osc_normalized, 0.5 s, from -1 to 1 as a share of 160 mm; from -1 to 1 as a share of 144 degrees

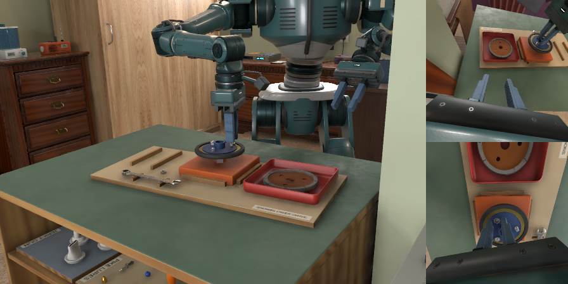R 525 -222 103, 0 1 -100, 98 -22 0, 18. L 445 57 158, 55 -45 -70, -64 -77 -1, 36. Base. Camera 1516 -156 396, -95 -11 -30, -10 99 -4

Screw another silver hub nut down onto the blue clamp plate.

[0.001, 0.004, -0.053, 0.000, -0.002, 0.307, 0.67, 0.000, 0.000, 0.000, 0.000, 0.000, 0.000, 0.35, 0.000, 0.000, 0.000]
